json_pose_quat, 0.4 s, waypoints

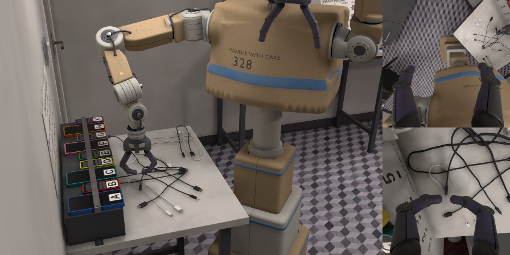R 327 -339 55, 3 2 -100, -55 84 0, 14, tips 0 -16 130, 0 15 131. L 255 124 559, 0 0 -100, 0 -100 0, 126, tips 0 75 146, 0 -74 147. Base. Camera 1381 441 870, -79 -43 -44, -47 88 -2
{"right": {"position": [0.327, -0.339, 0.055], "rotation": [0.019, -0.286, 0.958, 0.005], "gripper": 0.014, "thumb": [0.000, -0.016, 0.130], "index": [0.000, 0.015, 0.131]}, "left": {"position": [0.255, 0.124, 0.559], "rotation": [0.000, 1.000, 0.000, -0.001], "gripper": 0.126, "thumb": [0.000, 0.075, 0.146], "index": [0.000, -0.074, 0.147]}, "base": [0.000, 0.000, 0.000]}

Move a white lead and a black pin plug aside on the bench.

{"right": {"position": [0.319, -0.343, 0.002], "rotation": [0.015, -0.200, 0.980, 0.006], "index": [0.000, 0.015, 0.130]}}
